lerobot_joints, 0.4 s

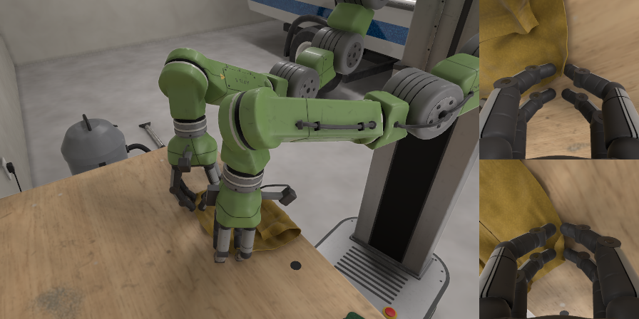R joints 2 29 35 52 130 143 169, 646 -193 897, 10 10 -99, 70 -71 0, 4, tips 18 -11 146, 18 9 147, -18 13 146, -18 -12 146. L joints -21 57 9 38 144 116 34, 689 -54 898, 14 -10 -99, 63 78 0, 7, tips 18 12 146, 18 -11 146, -18 -11 146, -18 11 146. Torso joints 646. Camera 943 247 1364, -56 -59 -58, -71 70 -3
{"right_j1.pos": 2.1, "right_j2.pos": 29.4, "right_j3.pos": 34.7, "right_j4.pos": 52.2, "right_j5.pos": 129.7, "right_j6.pos": 143.4, "right_j7.pos": 169.5, "right_grip.pos": 3, "right_thumb_x.pos": 18.3, "right_thumb_y.pos": -10.5, "right_thumb_z.pos": 146.3, "right_index_x.pos": 18.4, "right_index_y.pos": 9.1, "right_index_z.pos": 146.7, "right_middle_x.pos": -18.4, "right_middle_y.pos": 12.8, "right_middle_z.pos": 146.1, "right_ring_x.pos": -18.4, "right_ring_y.pos": -12.0, "right_ring_z.pos": 146.1, "left_j1.pos": -21.5, "left_j2.pos": 57.4, "left_j3.pos": 9.1, "left_j4.pos": 37.8, "left_j5.pos": 143.9, "left_j6.pos": 116.1, "left_j7.pos": 34.5, "left_grip.pos": 6, "left_thumb_x.pos": 18.1, "left_thumb_y.pos": 11.9, "left_thumb_z.pos": 146.3, "left_index_x.pos": 18.4, "left_index_y.pos": -11.4, "left_index_z.pos": 145.9, "left_middle_x.pos": -18.4, "left_middle_y.pos": -11.4, "left_middle_z.pos": 146.3, "left_ring_x.pos": -18.4, "left_ring_y.pos": 11.5, "left_ring_z.pos": 146.4, "t1.pos": 646.3}

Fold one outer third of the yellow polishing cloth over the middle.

{"right_j1.pos": 1.8, "right_j2.pos": 28.3, "right_j3.pos": 35.3, "right_j4.pos": 53.0, "right_j5.pos": 129.4, "right_j6.pos": 143.8, "right_j7.pos": 169.4, "right_grip.pos": 0, "right_thumb_x.pos": 18.3, "right_thumb_y.pos": -3.8, "right_thumb_z.pos": 146.6, "right_index_x.pos": 18.4, "right_index_y.pos": 1.2, "right_index_z.pos": 146.5, "right_middle_x.pos": -18.4, "right_middle_y.pos": 6.5, "right_middle_z.pos": 146.8, "right_ring_x.pos": -18.4, "right_ring_y.pos": -5.7, "right_ring_z.pos": 146.7, "left_j1.pos": -21.8, "left_j2.pos": 57.0, "left_j3.pos": 9.1, "left_j4.pos": 38.0, "left_j5.pos": 144.1, "left_j6.pos": 116.1, "left_j7.pos": 34.8, "left_grip.pos": 0, "left_thumb_x.pos": 18.1, "left_thumb_y.pos": 5.9, "left_thumb_z.pos": 146.3, "left_index_x.pos": 18.4, "left_index_y.pos": -5.6, "left_index_z.pos": 146.4, "left_middle_x.pos": -18.4, "left_middle_y.pos": -4.6, "left_middle_z.pos": 146.4, "left_ring_x.pos": -18.4, "left_ring_y.pos": 3.8, "left_ring_z.pos": 146.5, "t1.pos": 646.0}
